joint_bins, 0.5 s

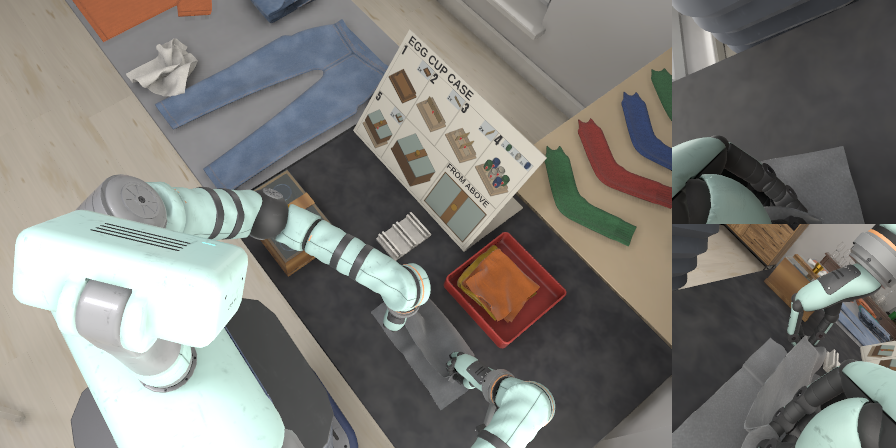R joints 20 24 -13 80 101 -101 -45, 410 -179 63, -5 11 -99, 1 99 11, 0, tips 16 36 103, 17 49 105, 3 47 104. L joints 44 10 -61 79 73 -104 -46, 403 0 62, 53 30 -79, 63 48 60, 0, tips 13 -37 103, 18 -45 104, 3 -46 105. Torso joints 341. Base. Camera 87 -229 1228, 24 36 -90, 82 -57 0

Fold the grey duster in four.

110 123 133 141 112 133 118 0 128 128 128 128 128 128 128 128 128 117 127 117 135 108 137 133 0 128 128 128 128 128 128 128 128 128 128 128 128 128
